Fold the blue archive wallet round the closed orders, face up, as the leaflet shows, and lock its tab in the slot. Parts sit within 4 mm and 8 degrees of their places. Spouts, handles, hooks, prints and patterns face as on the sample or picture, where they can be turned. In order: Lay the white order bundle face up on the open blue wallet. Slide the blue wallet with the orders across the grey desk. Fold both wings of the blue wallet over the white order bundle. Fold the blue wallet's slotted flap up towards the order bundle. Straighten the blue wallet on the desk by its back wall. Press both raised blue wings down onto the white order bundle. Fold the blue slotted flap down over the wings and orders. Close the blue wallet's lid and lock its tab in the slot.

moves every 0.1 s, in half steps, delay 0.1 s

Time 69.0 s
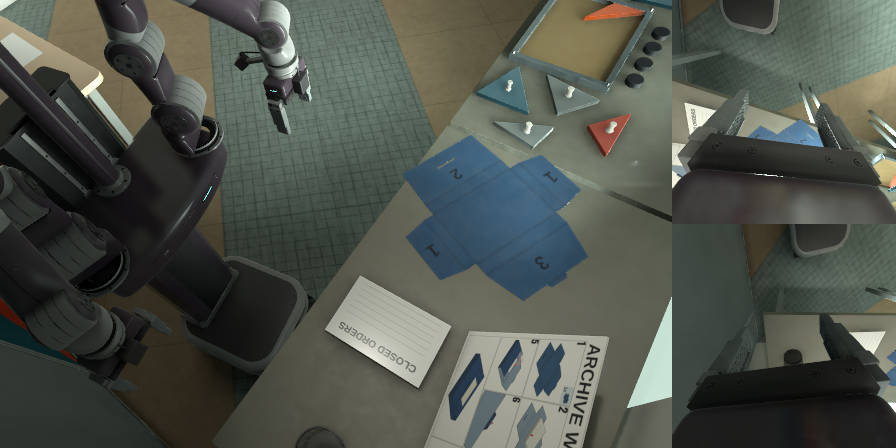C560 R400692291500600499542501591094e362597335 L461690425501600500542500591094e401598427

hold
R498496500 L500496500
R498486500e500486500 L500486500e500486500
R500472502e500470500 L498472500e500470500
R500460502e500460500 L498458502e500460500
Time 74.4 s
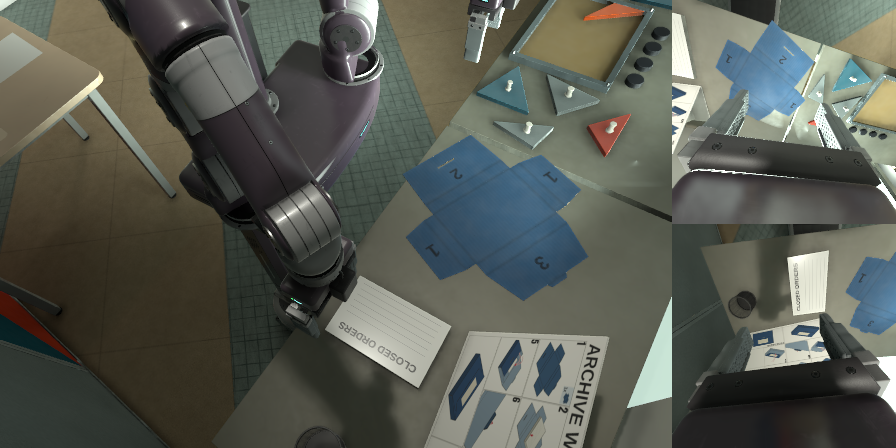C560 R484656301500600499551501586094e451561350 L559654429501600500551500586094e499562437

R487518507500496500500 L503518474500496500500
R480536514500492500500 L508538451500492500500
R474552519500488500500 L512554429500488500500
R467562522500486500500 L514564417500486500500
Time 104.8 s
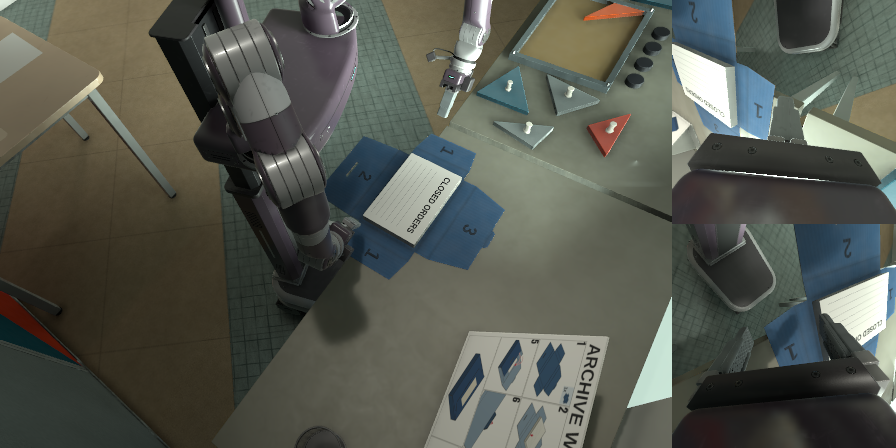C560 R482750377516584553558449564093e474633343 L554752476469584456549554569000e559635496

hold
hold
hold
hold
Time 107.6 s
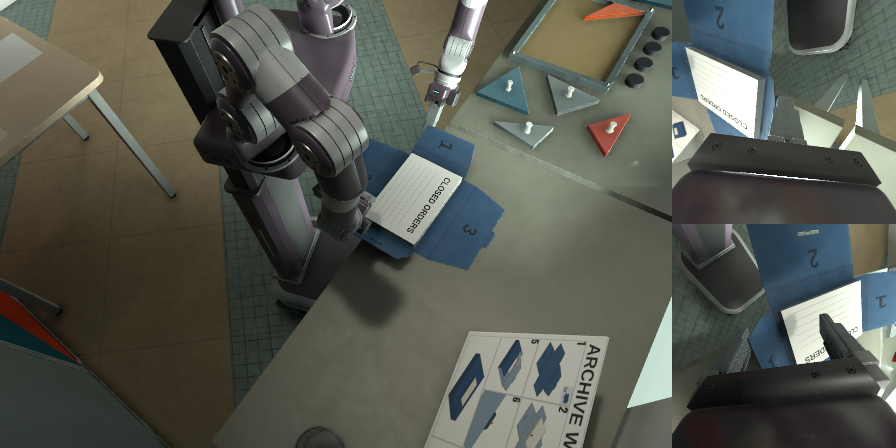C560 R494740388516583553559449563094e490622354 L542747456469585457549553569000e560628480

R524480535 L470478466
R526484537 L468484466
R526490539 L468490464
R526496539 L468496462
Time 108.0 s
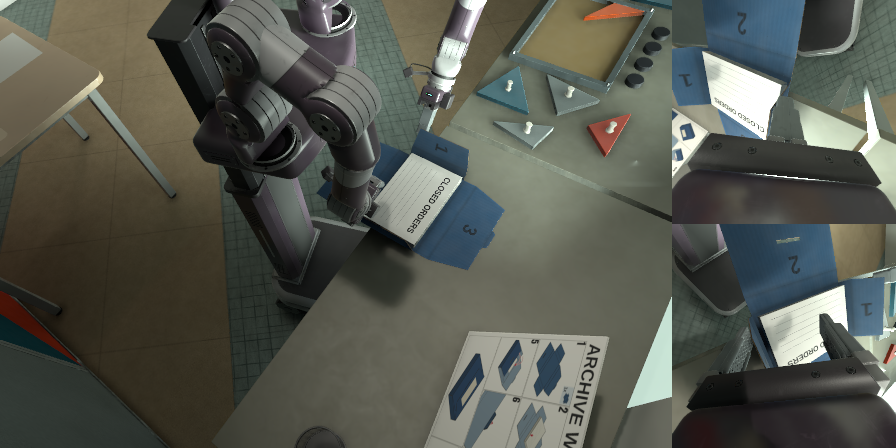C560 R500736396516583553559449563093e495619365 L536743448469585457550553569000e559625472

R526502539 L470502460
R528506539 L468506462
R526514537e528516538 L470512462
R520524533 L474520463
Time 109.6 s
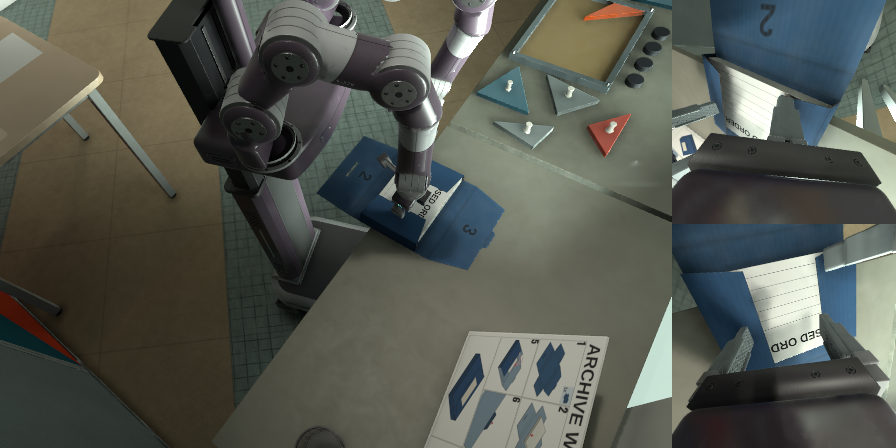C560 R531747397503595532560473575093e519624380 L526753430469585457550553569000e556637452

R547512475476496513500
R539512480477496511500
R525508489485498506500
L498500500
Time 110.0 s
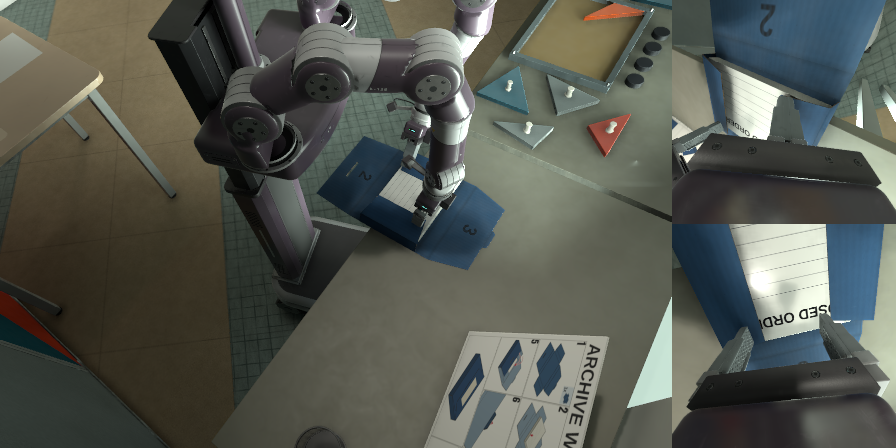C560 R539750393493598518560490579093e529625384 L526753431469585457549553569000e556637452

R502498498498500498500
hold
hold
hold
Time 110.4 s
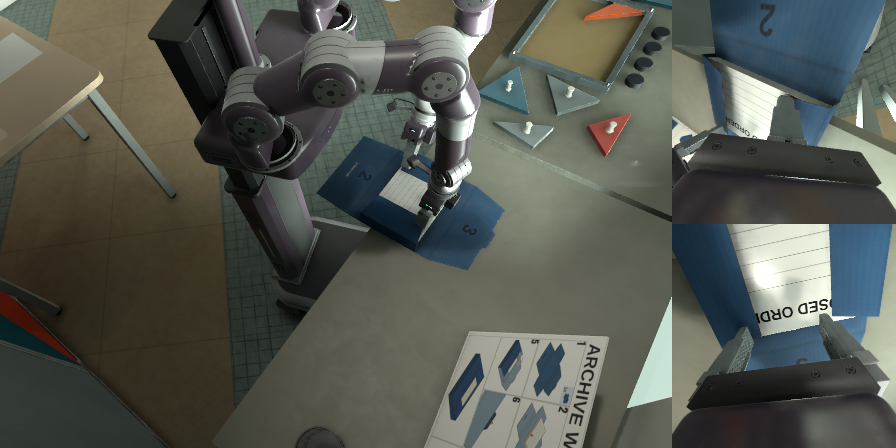C560 R539750393494598517560490580093e529625384 L526753430469585457550553569000e556637452

hold
R500508504492498501500
R503516510484498502500
R505520513479498504500
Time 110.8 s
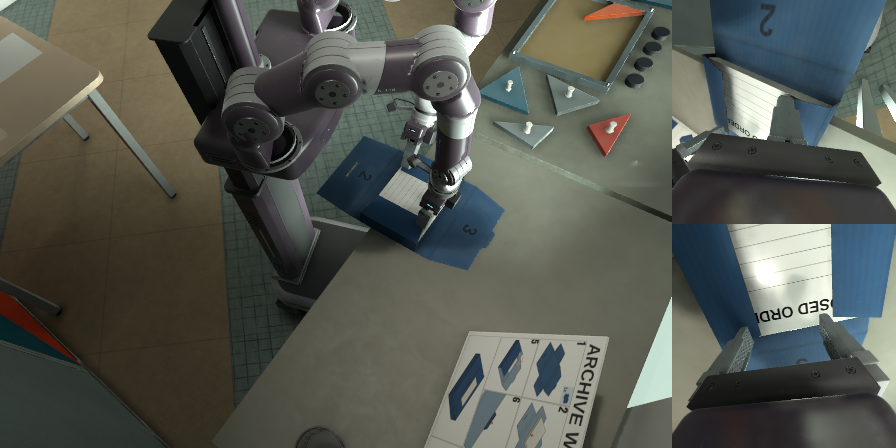C560 R540752394492599512559495581094e530627388 L526753430469585457550553569000e556637452

R505520511482498502500 L500500502
R503516506 L503502508
R502510502 L507502513
R498508500 L508504517
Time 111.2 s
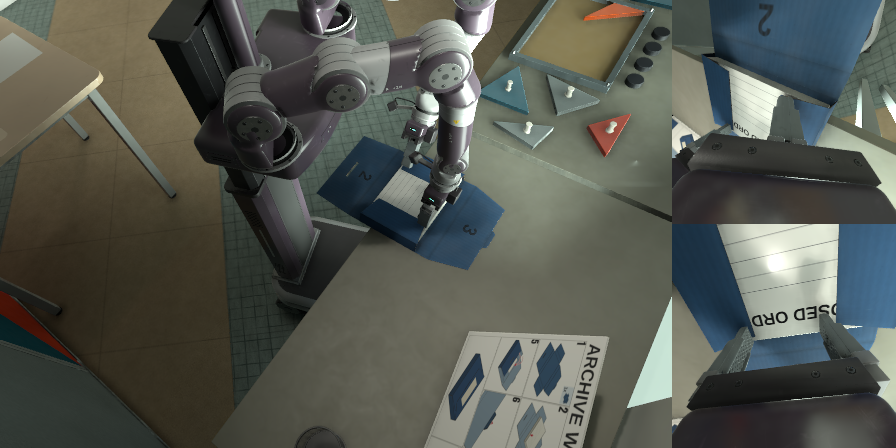C560 R541755395491600503558502581093e531630393 L527753432469585457550553569000e557637453

R498508500 L508506519
R498508500 L506506515
hold
L500504504
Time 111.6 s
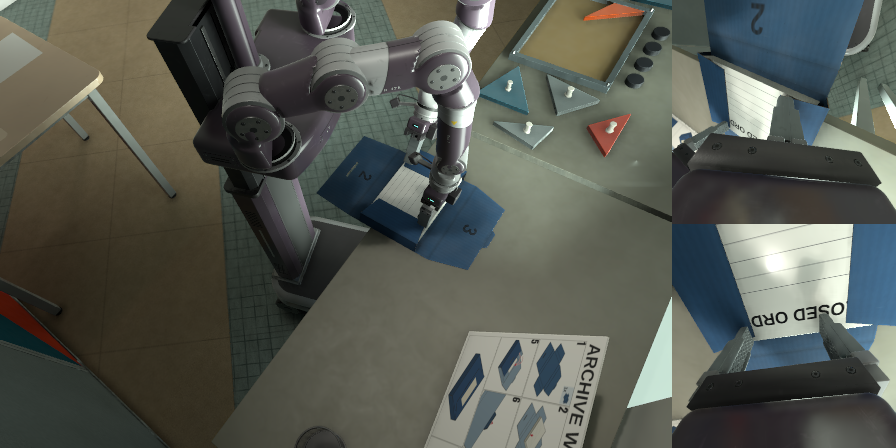C560 R540755395492600504558502581093e531630393 L528754434469584456550554568000e558637457

L500504504
hold
L499500506
L499476510
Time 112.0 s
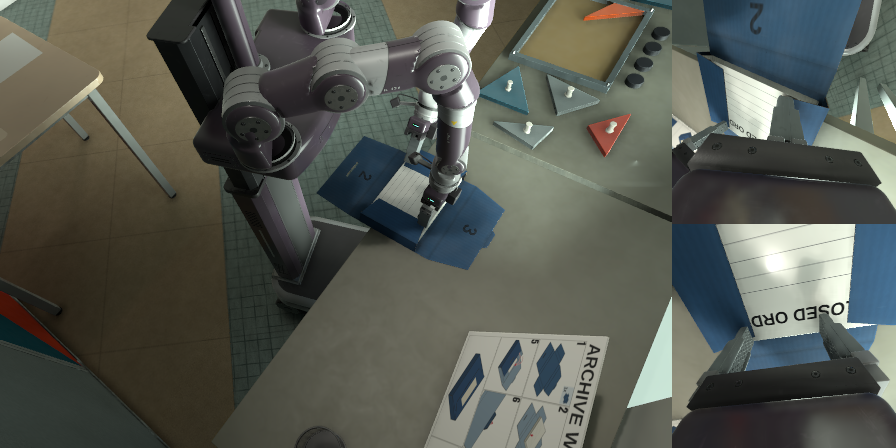C560 R540755395492600504558501581093e531630393 L529753435469585457550553569000e558637457

L494454515
L485462528502500502500
L473490545501500508500
L460512568503500512500
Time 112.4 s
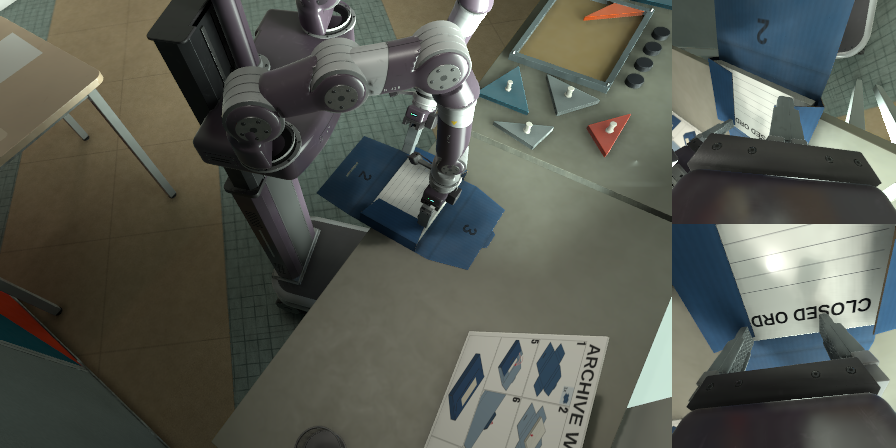C560 R540755395492600504558502581093e531630393 L526748441468584457548554569000e559632464

L448522584504500517500
L441526590506500519500
L441526588506500519500
L444524580506500517500
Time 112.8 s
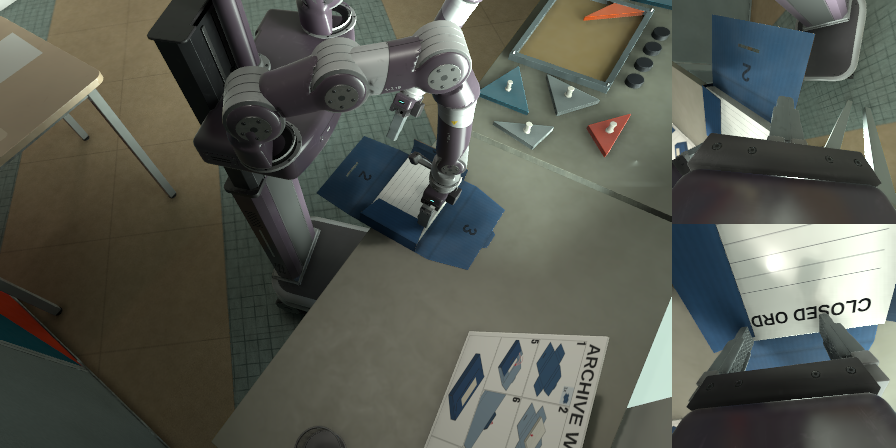C560 R540755395492600504558502581093e531630393 L514753459457580459541558571000e560641486

L454522569504500515500
L471514543
L488504515504502504500
hold
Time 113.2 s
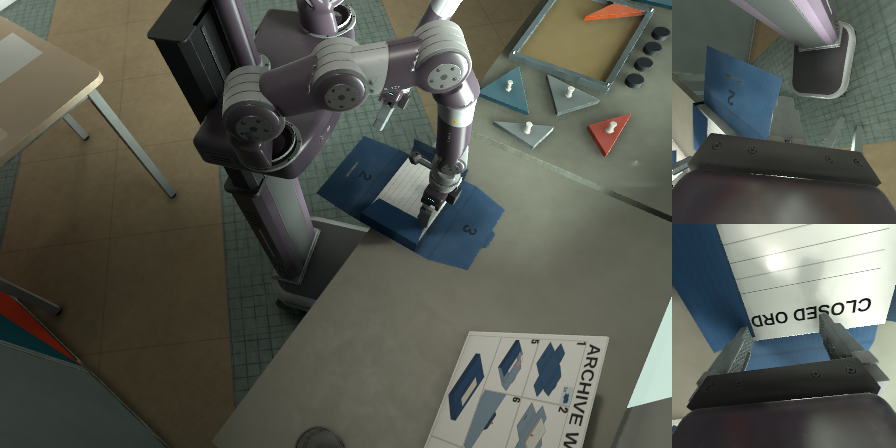C560 R541755395492600503558502581093e531630393 L508756469452578460537559572000e558646498

hold
hold
hold
hold
L500500500
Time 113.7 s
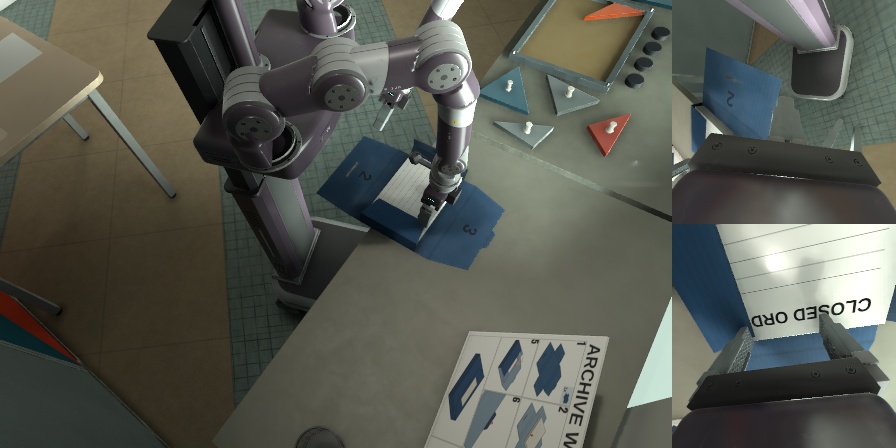C560 R541755395492600504558502581093e531630393 L508756469451578461537559572000e558646498

hold
L500500500
hold
hold
L491524491
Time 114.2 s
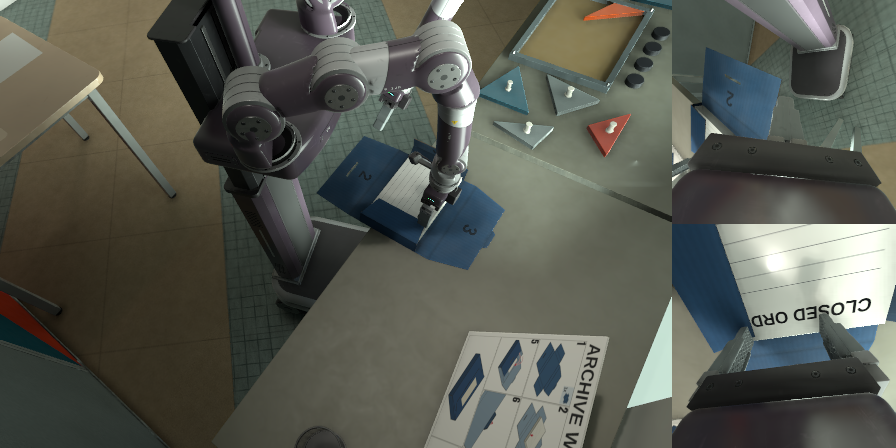C560 R541755395492600504558502581093e531630393 L508756469451578461537559572000e558646498

L482546484
L476552479
L480544480
L486520484
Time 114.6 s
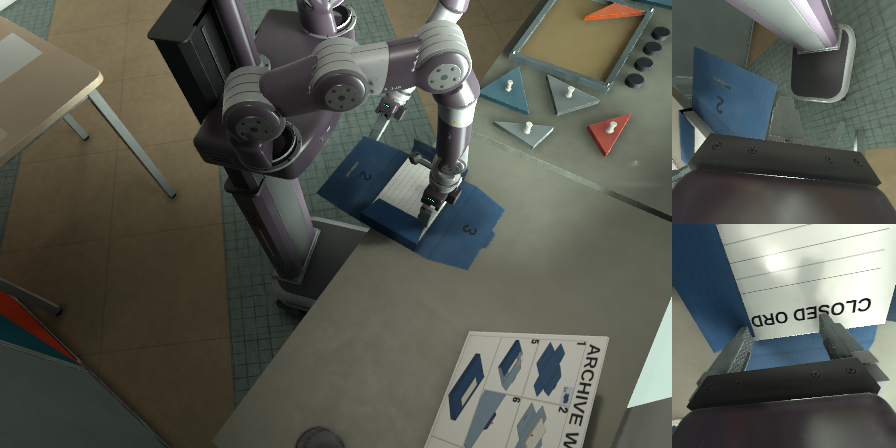C560 R541755395492600504558502581093e531630393 L504766465451578461537559572000e558658493

L491494491
L498476496
L500466496
L503458492
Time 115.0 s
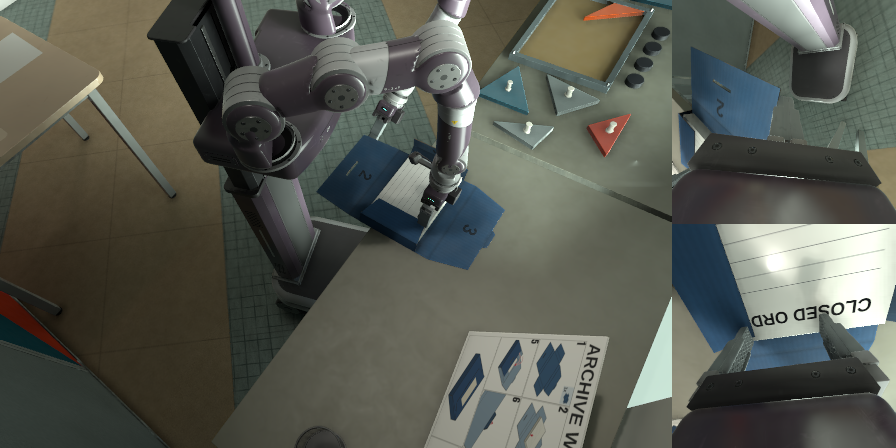C560 R541755395492600504558502581093e531630393 L503763464451578461537559572000e558654491

L507454491498500498500
L514452486496500496500
L520450482495500493500
L529448475491500489500
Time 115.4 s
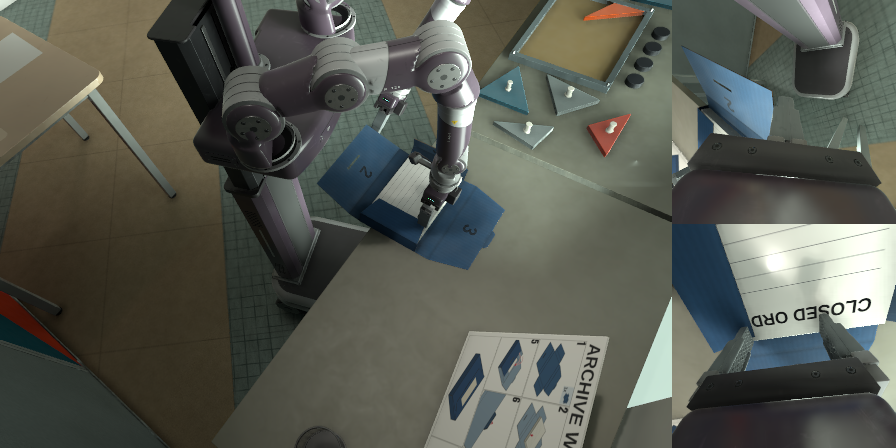C560 R541755395492600503558502581093e531630393 L506753462454579460539559571000e559643489

Re500508502 L536450470489500487500e506446485
L540456464488500484500
L545464461488500484510
L547476463486500486509
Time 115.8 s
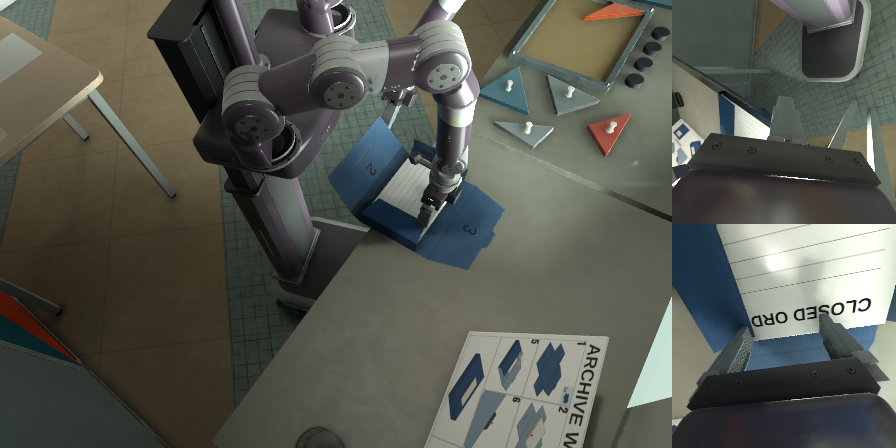C560 R541755395492600503558502581093e531630393 L515743455462580454546559566000e560632484

L542488471483504490524
L536502482479512493500
L531512492476518497526
L527520497474522497500
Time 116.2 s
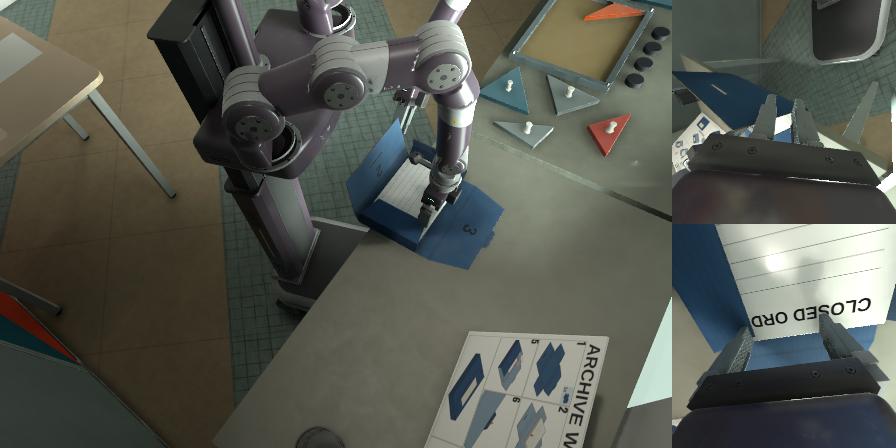C560 R541755395492600503558502582093e531630393 L523743451462575445553566553039e560633485

L525524497474522495515
L527528497475522493500
L527530495475522489514
L525528495477518489500
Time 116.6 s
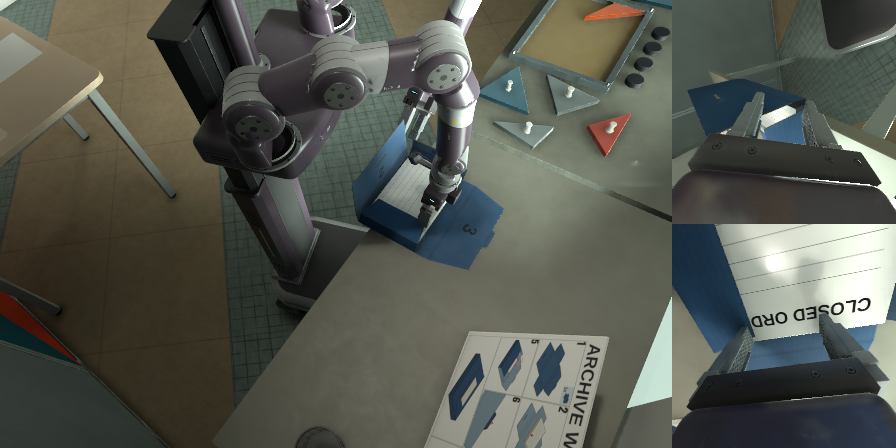C560 R541755395492600504558502582093e531630393 L529749450455565439564571529069e561642487

L519524494481514490500
L513516495489508493500
hold
hold
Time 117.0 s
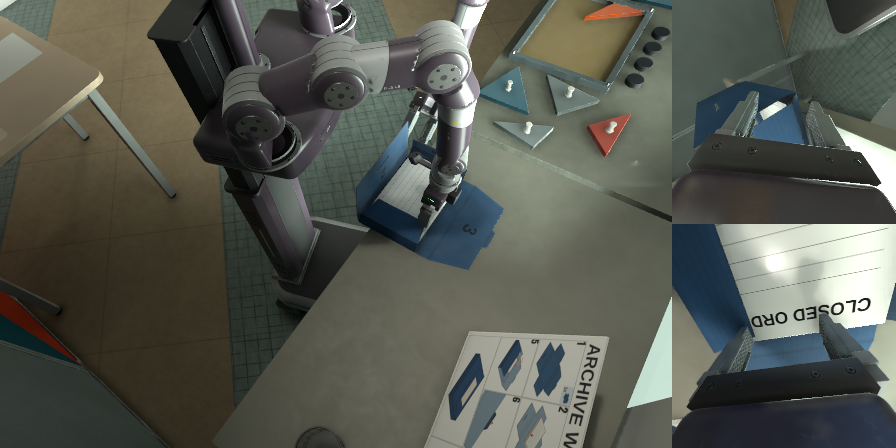C560 R541755395492600504558502582093e531630393 L531752450453561436569570517069e561648487

hold
L494500485
L489500473500498500503
L488498468
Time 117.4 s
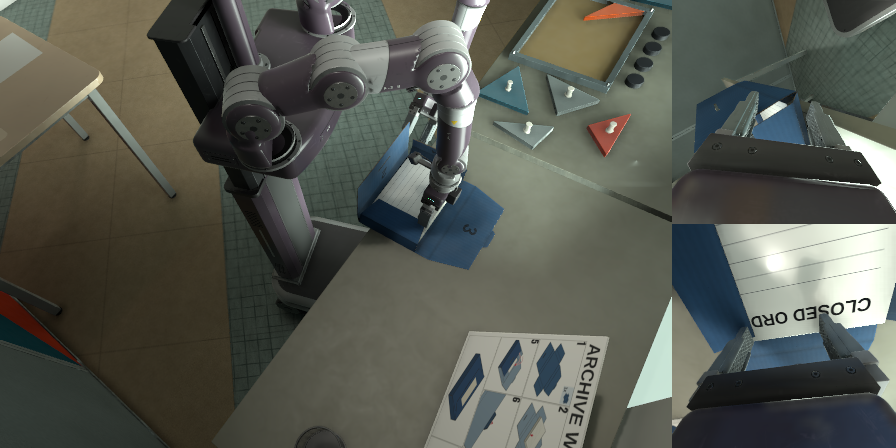C560 R541755395492600504558502582093e531630393 L530752447454562436569570518072e561648485

L489494471
L493492473
L501492478500498500486
L516500480
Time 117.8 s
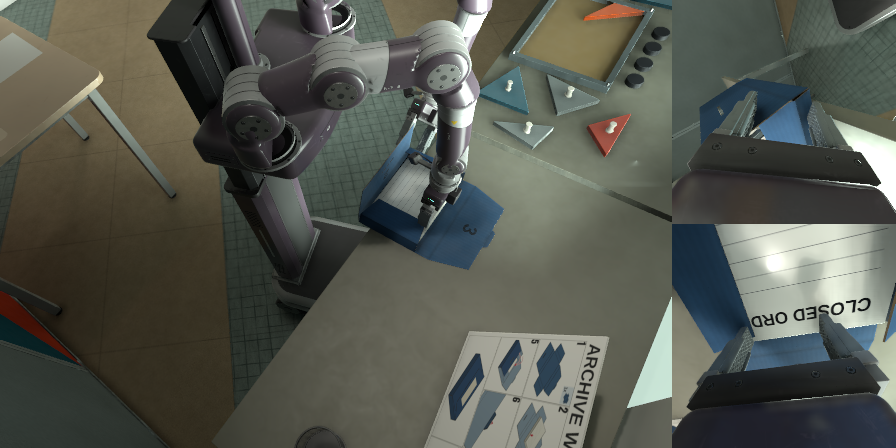C560 R541755395492600504558501582093e531630393 L530751442454562436569570518060e561647479

L528506483502498500497
R494508501500500502500 L527508491509490505500
L512506503523478513500
L507504513536464520500
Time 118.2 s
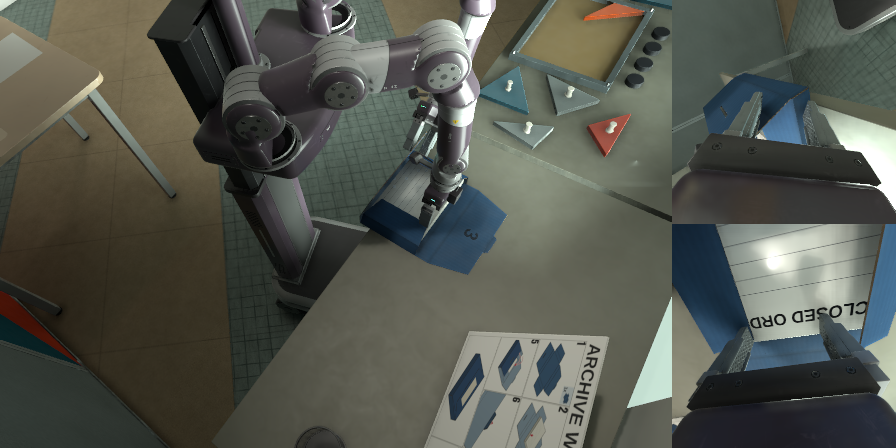C560 R541755395493600503559501581093e531630393 L532751441455564438561573531059e561646477

L504502517545454527500
L498500516549448530500
L492496513547446530503
L491494509545442529500
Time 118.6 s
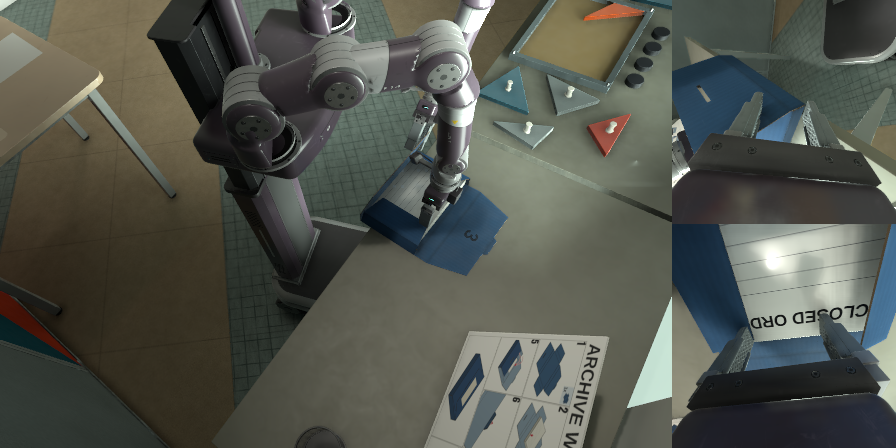C560 R542755395493600503559501581094e531630393 L531751444460573444532568566061e561640476

L489492505543442529500
L490490499538452523500
L493488493528462517477
L494488481517478510500
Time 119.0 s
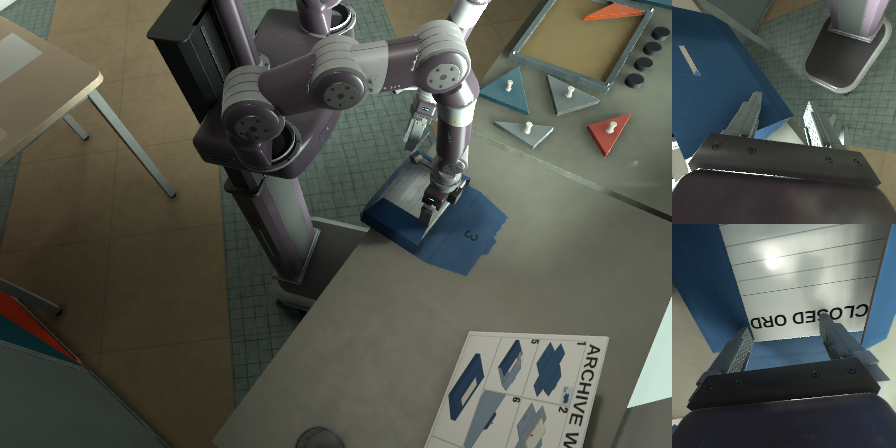C560 R542755395493600503559501581094e531630393 L528748444466580451494550586041e561634472

L494488469507492505476
R490508501 L486486452
L483488442498500500485
L481492439498500498500
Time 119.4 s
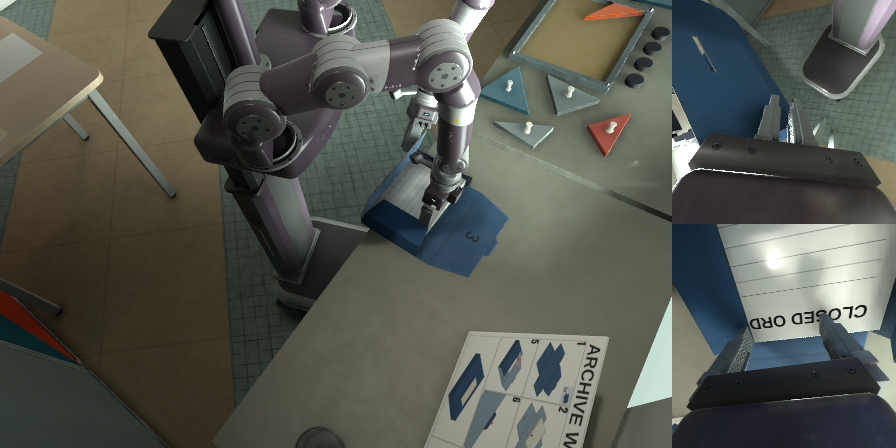C560 R541755395493600503558502581093e531630393 L526746436465581453490547588000e559631461

L482496448496506496500
L485506454488526484500
L489514460477544475500
L489522473473550471500
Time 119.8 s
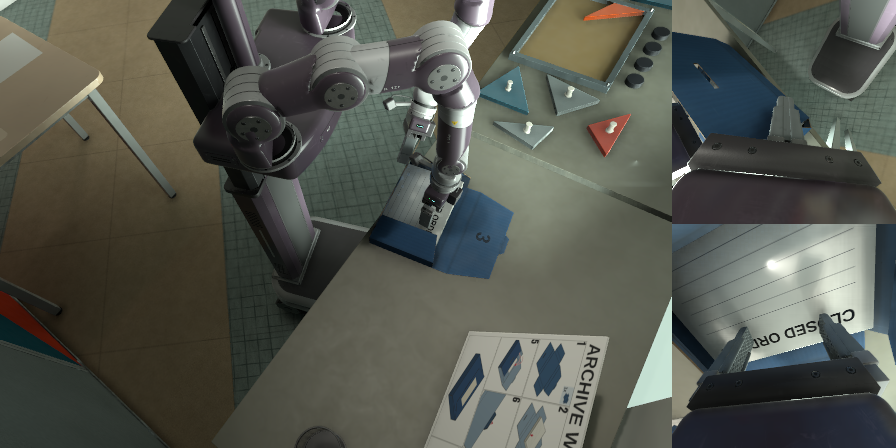C560 R542755395494600503559501581093e531630393 L522746426464579450514558580000e556633451

L492530481475548471500
L492538485481540474500
L488542484488532480500
L490538485495520489500
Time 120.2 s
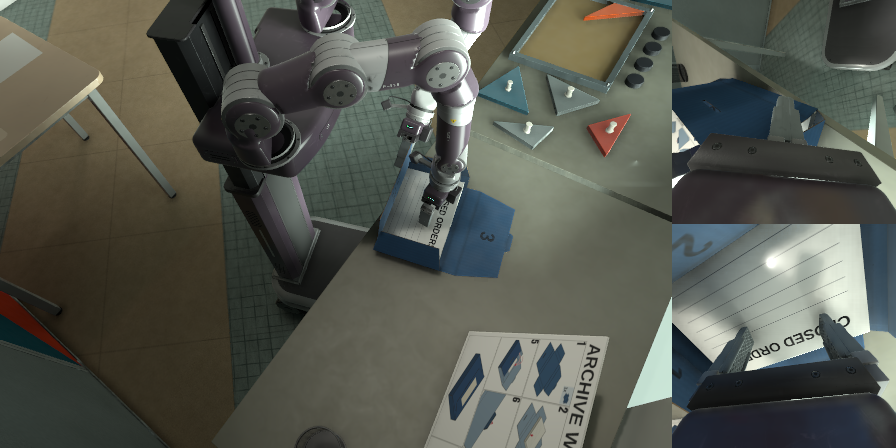C560 R542755396494600503559501580093e531630393 L520748426464577447541564565000e556637451

L496532485500510496500
L491526491
hold
hold
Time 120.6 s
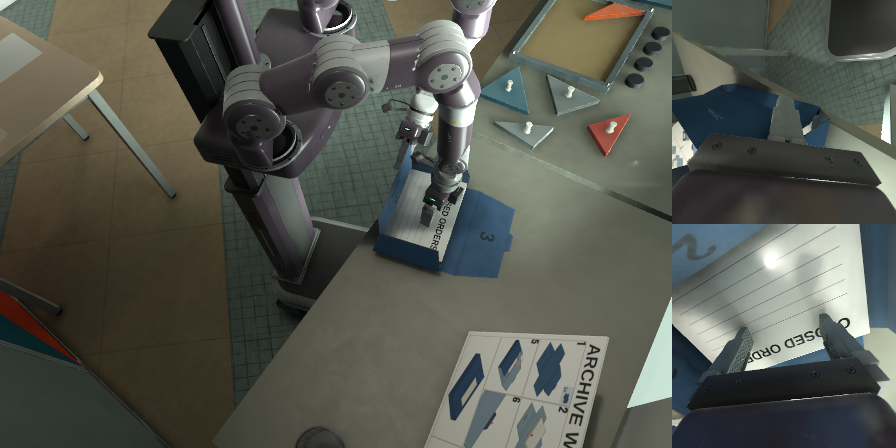C560 R542756395494600503559501580094e531630393 L521749425465576445545565561000e556638451

R486506498 L493514495
R490506499 L492506497
R492506499 L494498499
R496504500 L492492501
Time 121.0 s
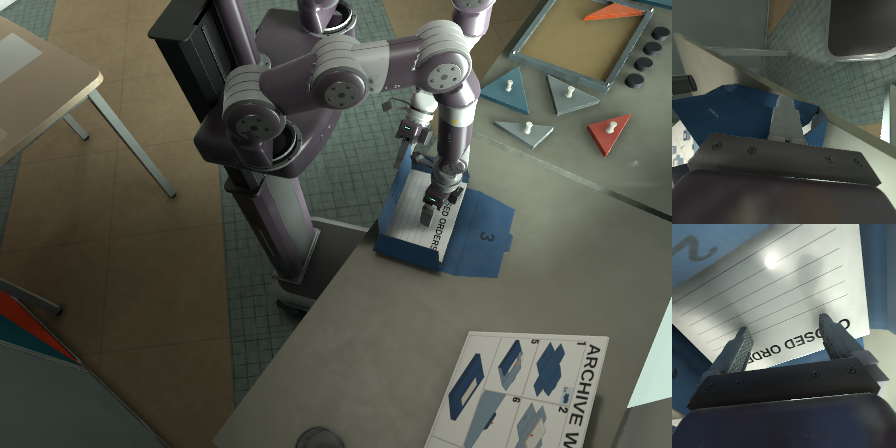C560 R542755395493600504559501581093e531630393 L521748425464576446545565562000e556637452

R498492500 L481490508
R500482498 L470492515
R510482487500492502500 L465494522
R523490475500482500500 L469496527
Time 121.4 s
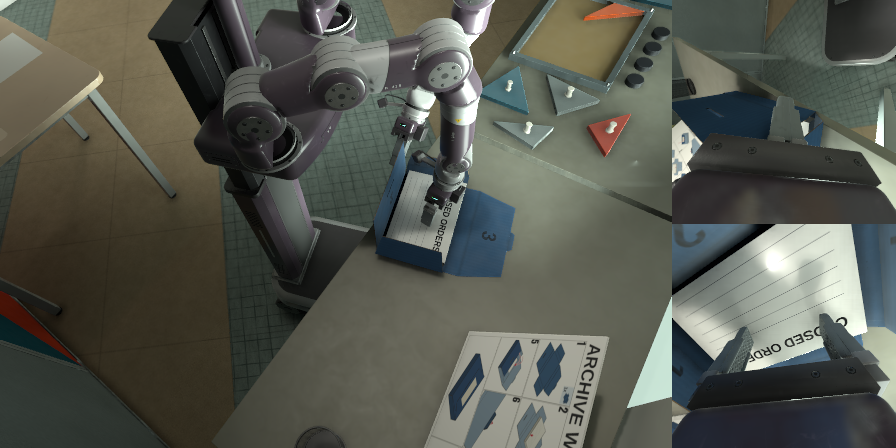C560 R543753394492600503557502582093e531628392 L516746428463577448545563563000e556636452

R537498460500472496500 L474498529
R545500447502470496500e503510478 L478498532e514510532
R539502442502478498500e503516456 L488498535e517506542
R529504439500488498500e501516454 L495498540
